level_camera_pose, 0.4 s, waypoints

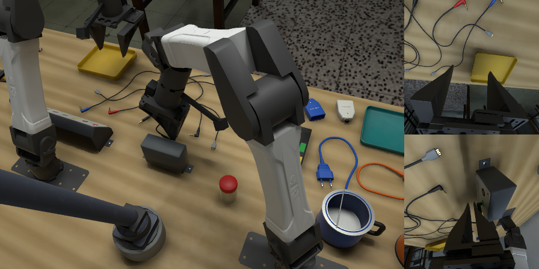R -113 606 479, -38 92 -6, -33 -19 -93, 10. L -290 539 735, -3 100 3, -90 -4 44, 75. Camera 659, -6 78 62, 100 8 0
R472652370462592494467481407010 L427635434497600503410496544075

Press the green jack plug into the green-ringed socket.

R471652369462592494467481407010
